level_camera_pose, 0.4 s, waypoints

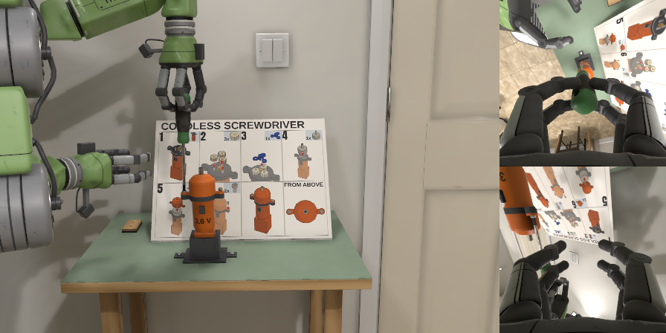R -243 215 1025, 57 6 82, -82 0 57, 47, tips 18 -32 147, 18 32 147, -18 32 147, -18 -32 147. L -136 108 1017, 0 100 0, 35 0 94, 10, tips 19 15 131, 18 -11 132, -18 -12 131, -18 10 132. Base. Camera 418, 0 21 98, 100 1 0
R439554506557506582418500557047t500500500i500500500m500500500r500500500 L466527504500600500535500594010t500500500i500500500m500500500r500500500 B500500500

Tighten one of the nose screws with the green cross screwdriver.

L466527504500600500558500581000t500485490i500520486m500519488r500481487
